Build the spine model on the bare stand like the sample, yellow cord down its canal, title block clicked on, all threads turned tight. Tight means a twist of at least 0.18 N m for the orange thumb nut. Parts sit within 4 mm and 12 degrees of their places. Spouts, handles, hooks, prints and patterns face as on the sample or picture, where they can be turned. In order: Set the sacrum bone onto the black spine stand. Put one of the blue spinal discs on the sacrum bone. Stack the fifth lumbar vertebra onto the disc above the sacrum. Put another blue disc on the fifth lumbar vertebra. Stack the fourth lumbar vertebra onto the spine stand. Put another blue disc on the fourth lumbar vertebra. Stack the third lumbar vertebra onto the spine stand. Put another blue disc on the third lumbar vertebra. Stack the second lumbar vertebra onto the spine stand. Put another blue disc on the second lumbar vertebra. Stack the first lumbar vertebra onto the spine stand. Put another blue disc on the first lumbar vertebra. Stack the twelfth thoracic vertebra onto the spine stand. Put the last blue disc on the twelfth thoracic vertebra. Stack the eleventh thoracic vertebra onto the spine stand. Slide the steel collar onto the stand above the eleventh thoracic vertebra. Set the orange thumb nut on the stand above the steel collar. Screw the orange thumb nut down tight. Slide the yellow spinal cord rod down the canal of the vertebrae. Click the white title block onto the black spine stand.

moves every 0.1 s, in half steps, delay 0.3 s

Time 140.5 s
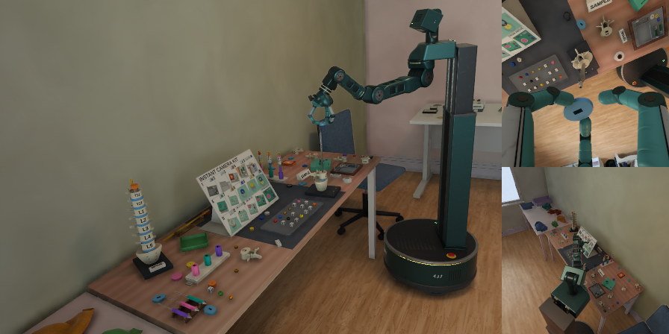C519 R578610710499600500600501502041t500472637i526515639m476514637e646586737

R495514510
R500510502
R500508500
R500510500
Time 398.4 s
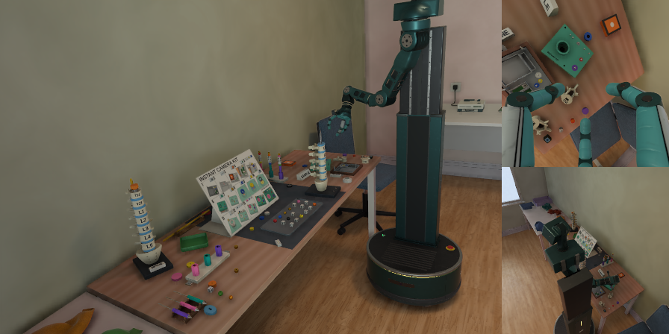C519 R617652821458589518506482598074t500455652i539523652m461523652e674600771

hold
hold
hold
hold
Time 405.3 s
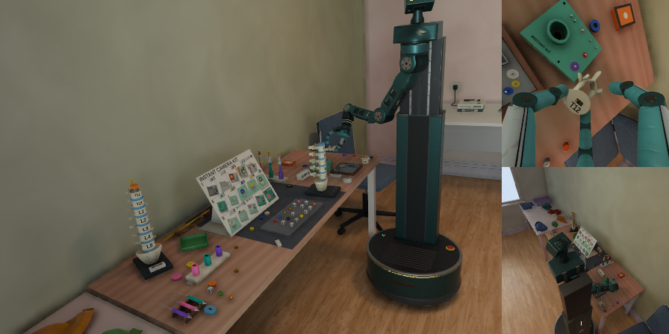C519 R609676825455587521500476597058t500461653i543525652m481511654e671623774

R419438443508504498500
R424436437508504500500
R428438432507506502500
R433438427507506502500
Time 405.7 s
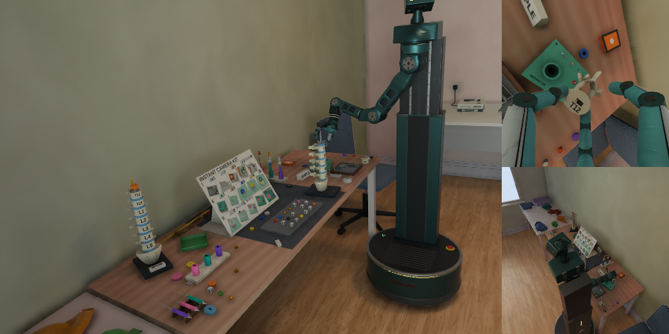C519 R590663816460587529501469595058t500461653i543525652m481511654e660621770

R438438421505506503500
R444440420503506505500
R449440416502506506500
R454440411500506506500
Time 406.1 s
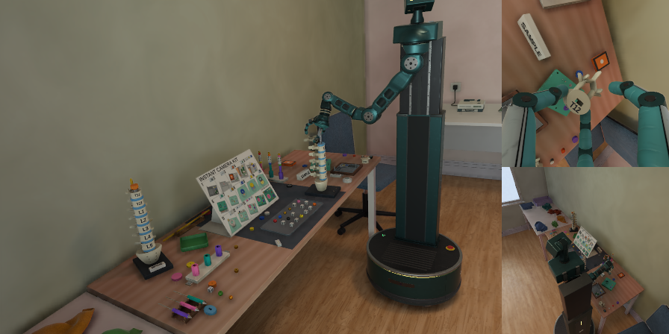C519 R576650801461585535505464593058t500461653i543525652m481511654e651619764

R459442407500504506500
R464442404498504509500
R470442402496506509500
R476444401494506510500
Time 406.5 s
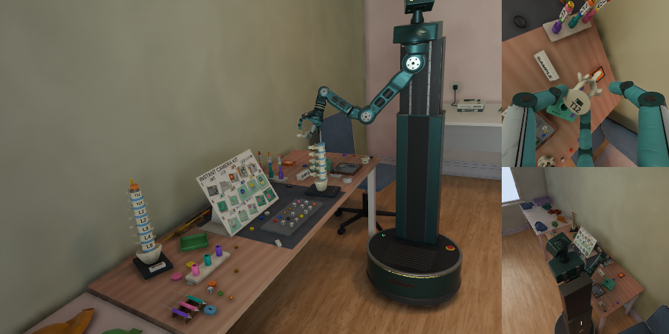C519 R565638784459583537511464593058t500461653i543525652m481511654e644616757

R482446399494506508500
R488446398494504508500
R493448396492504508500
R499450395490504509500
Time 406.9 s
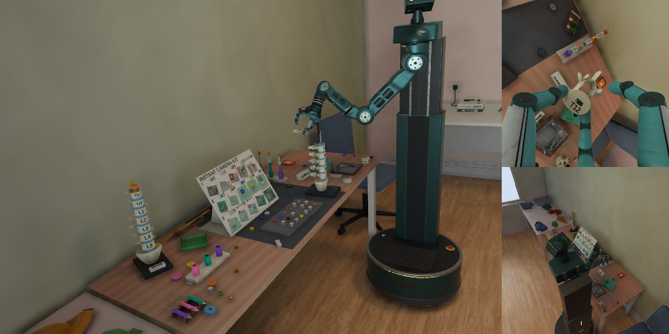C519 R559626763456582537517467593058t500461653i543525652m481511654e639614748

R504450396488504509500
R510452396486504508500
R518466396485504506500
R524486403486502504500
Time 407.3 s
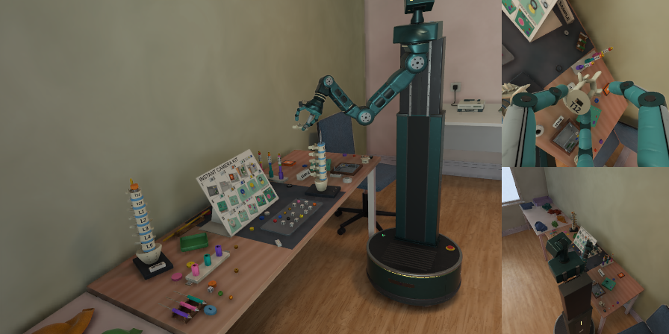C519 R558615741452581534522474594058t500461653i543525652m481511654e635612738

R523526440493500498500
R519556478500500494500
R510548499
R505520503
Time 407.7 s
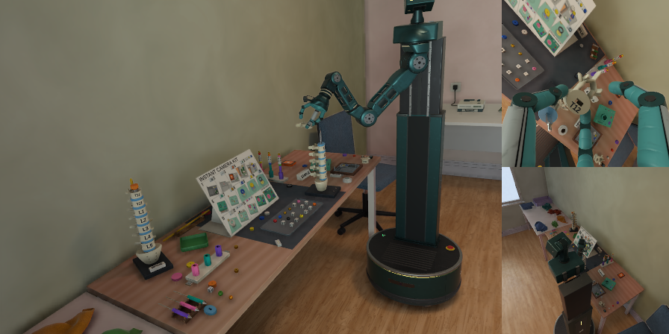C519 R561609723450582528525483595058t500461653i543525652m481511654e634612727

hold
R500500500
R500498500
R500488500e498488501
